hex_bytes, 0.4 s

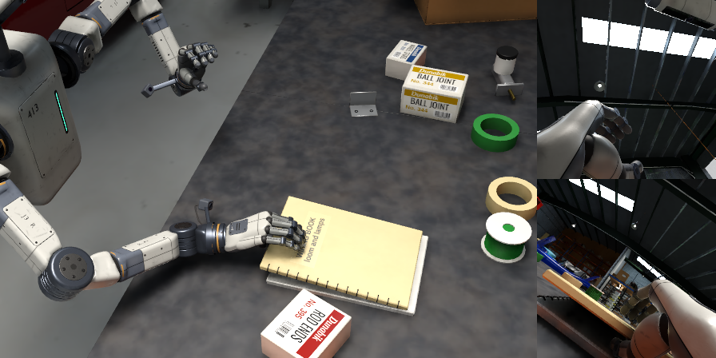R 19 1021 945, 83 56 -3, 55 -83 -3, 36, tips 16 21 125, 21 72 126, 4 72 125, -13 73 122, -27 75 109. L -173 811 1255, 45 -13 -88, 6 99 -11, 40, tips 15 -19 124, 21 -74 125, 4 -74 125, -13 -74 122, -28 -77 109. Camera 1066, -2 67 74, 100 3 0

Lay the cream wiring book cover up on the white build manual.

81F78A7468978028009CE7F38087FB800800800800800800800800800800800800800800800800800800930800800800800800800800800800800800800800800800
